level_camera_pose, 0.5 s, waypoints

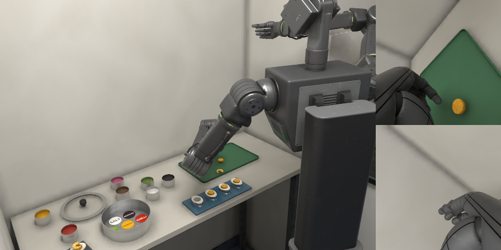R 274 216 1469, -94 2 34, 33 25 91, 81, tips 13 -10 103, 18 89 104, 3 90 105, -11 90 102, -24 88 86. L 103 785 1447, -17 97 16, -66 0 -75, 22, tips 12 -15 105, 13 -63 105, 6 -36 62, -8 -34 56, -18 -33 50. Base. Camera 871, -2 40 91, 100 6 0
R568554617406502534533525591081t500500500i500500500m500500500r500500500l500500500 L526696612483597516434500425022t500500500i500500500m500500500r500500500l500500500 B500500500

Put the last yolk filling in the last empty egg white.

R569554617406502534533525591081 L530705620474594521437500423022i500501500m499500500
